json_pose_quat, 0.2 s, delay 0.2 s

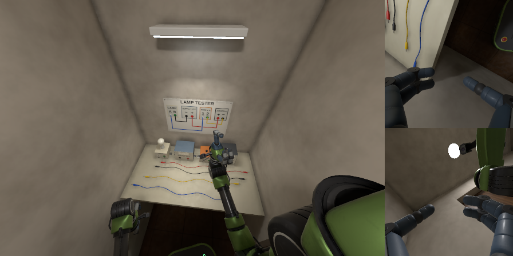R 388 -203 1482, -36 2 93, -93 -4 -36, 48, tips 0 -33 129, 12 32 131, -12 32 131. L 376 240 978, 43 1 -90, -90 0 -43, 48, tips 0 33 130, 12 -32 131, -12 -32 131. Base. Camera 113 -18 1843, 72 -16 -68, -22 -98 0
{"right": {"position": [0.388, -0.203, 1.482], "rotation": [0.684, -0.142, -0.120, 0.706], "gripper": 0.048, "thumb": [0.000, -0.033, 0.129], "index": [0.012, 0.032, 0.131], "middle": [-0.012, 0.032, 0.131]}, "left": {"position": [0.376, 0.240, 0.978], "rotation": [0.162, -0.689, 0.689, -0.153], "gripper": 0.048, "thumb": [0.000, 0.033, 0.130], "index": [0.012, -0.032, 0.131], "middle": [-0.012, -0.032, 0.131]}, "base": [0.000, 0.000, 0.000]}

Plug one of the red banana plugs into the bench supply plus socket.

{"right": {"position": [0.445, -0.206, 1.363], "rotation": [0.697, 0.090, 0.122, 0.701]}, "left": {"thumb": [0.000, 0.033, 0.131]}}
